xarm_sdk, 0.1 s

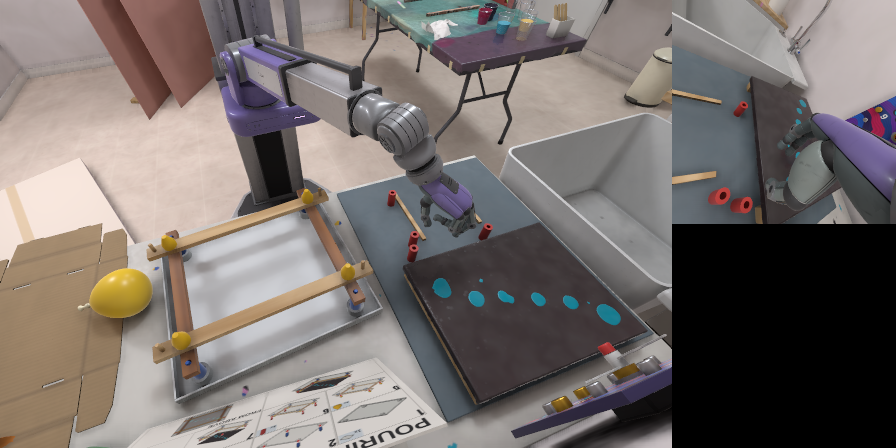R 820 253 135, 6 -5 -100, 64 77 -1, 42, tips 15 19 122, 24 76 122, 7 76 123, -9 32 78, -18 32 70. Base. Camera 1147 -75 639, -62 19 -76, 32 95 -3
arm.set_servo_cartesian([819.6, 252.8, 134.6, -179.7, 4.5, 140.1])
arm.set_gripper_position(385)
arm.move_thumb(15.2, 19.2, 122.2)
arm.move_index(24.3, 76.4, 122.4)
arm.move_middle(6.5, 76.2, 122.8)
arm.move_ring(-8.6, 31.6, 78.3)
arm.move_little(-18.4, 32.1, 70.3)
base.move(0.0, 0.0, 0.0)

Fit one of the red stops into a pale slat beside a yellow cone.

arm.set_servo_cartesian([816.2, 309.6, 128.0, -179.9, 5.6, 149.4])
arm.set_gripper_position(384)
arm.move_thumb(15.2, 19.3, 122.2)
arm.move_index(24.2, 76.5, 122.4)
arm.move_middle(6.5, 75.6, 122.8)
arm.move_ring(-8.6, 31.4, 77.6)
arm.move_little(-18.2, 32.4, 70.5)
base.move(0.1, 0.1, 0.0)
